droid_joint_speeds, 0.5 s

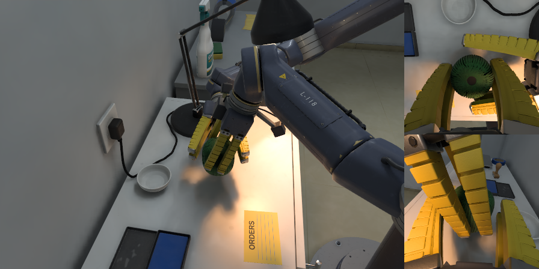R joints 42 26 -50 77 130 -53 119, 675 -13 94, 21 95 -23, 98 -22 0, 96. L joints 66 13 -73 86 83 -106 87, 681 -17 98, 33 -7 -94, -22 -98 0, 67. Camera 768 521 613, -8 -76 -64, -99 11 -1

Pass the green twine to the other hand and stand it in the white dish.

[-0.01, 0.10, 0.03, 0.08, 0.05, -0.04, 0.02, 0.13, 0.00, -0.01, 0.00, -0.02, -0.01, 0.01, -0.02, 0.48]
